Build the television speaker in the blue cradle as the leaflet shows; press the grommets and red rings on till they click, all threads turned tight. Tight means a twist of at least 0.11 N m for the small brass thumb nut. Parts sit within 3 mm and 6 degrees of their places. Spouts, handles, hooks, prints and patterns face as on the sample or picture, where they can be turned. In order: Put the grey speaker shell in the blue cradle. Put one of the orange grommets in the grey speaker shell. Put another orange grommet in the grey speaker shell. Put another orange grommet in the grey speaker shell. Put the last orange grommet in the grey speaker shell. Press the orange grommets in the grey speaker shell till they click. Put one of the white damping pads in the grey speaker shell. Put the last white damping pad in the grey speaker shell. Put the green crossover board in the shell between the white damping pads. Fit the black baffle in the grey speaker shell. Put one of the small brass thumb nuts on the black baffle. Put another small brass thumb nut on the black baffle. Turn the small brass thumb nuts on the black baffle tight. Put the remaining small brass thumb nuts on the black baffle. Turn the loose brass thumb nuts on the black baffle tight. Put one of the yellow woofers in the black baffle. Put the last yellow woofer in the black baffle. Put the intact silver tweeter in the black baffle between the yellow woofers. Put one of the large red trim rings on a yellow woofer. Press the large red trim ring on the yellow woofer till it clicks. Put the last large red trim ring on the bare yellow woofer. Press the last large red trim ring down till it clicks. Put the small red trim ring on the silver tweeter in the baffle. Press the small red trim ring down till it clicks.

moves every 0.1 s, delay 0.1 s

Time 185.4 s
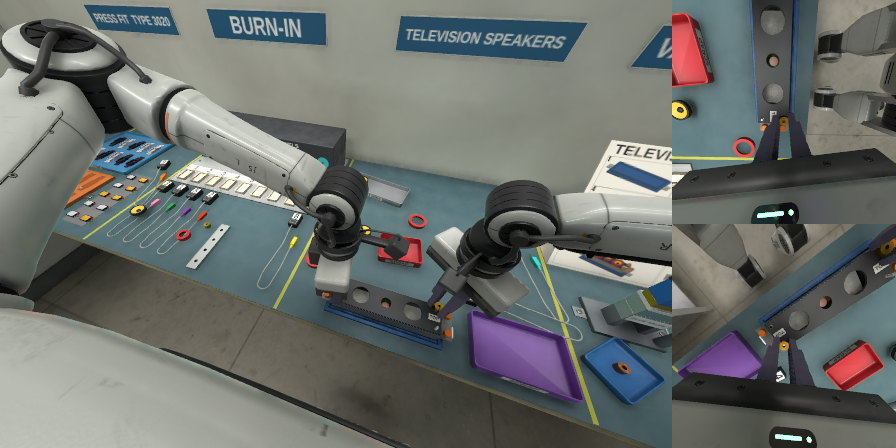C549 R551614295500600500462500592016e614527258 L501614302499600500475500403016e433521318

R500500500500556500500 L500500500500555500500
R500500500500556500500e498496501 L500500499500555500500
R500500500500555500500 L500500500500555500500
R500500500500555500500 L500500500500555500500e500501500
R500500500500555500500 L500500500500555500500
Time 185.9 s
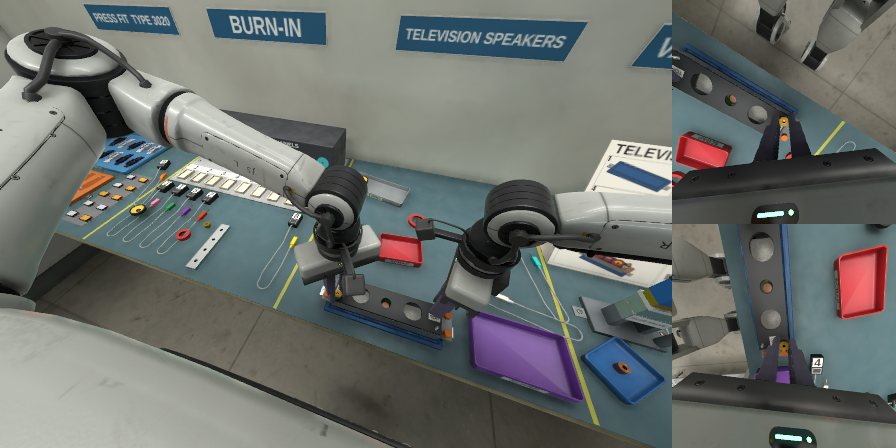C549 R551614295500600500561500579016e614526258 L501614301500600500404500473016e432522319

R500500500500555500500 L500500500500555500500
R500500500500555500500 L500500500500555500500e501500500
R500500500500555500500 L500500500500556500500
R500500500500555500500e500497500 L500500500500556500500
R500500500500555500500 L500500500500551500510
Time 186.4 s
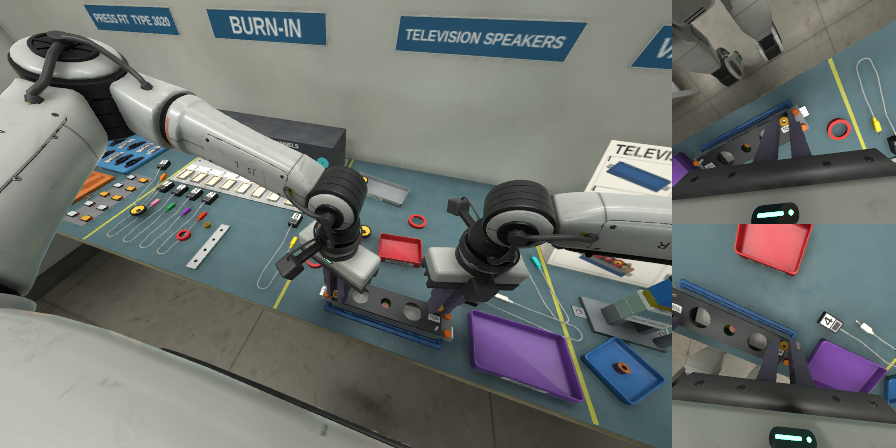C549 R551614295500600500599500487016e614527259 L501614301500600500429500570016e431523319

R500500500500556500500 L500500500500532500507
R500500500500556500500e499496500
R500500500500555500500
R500500500500551500510 L500500500500496500500
R500500500500532500507 L500500500500477500500
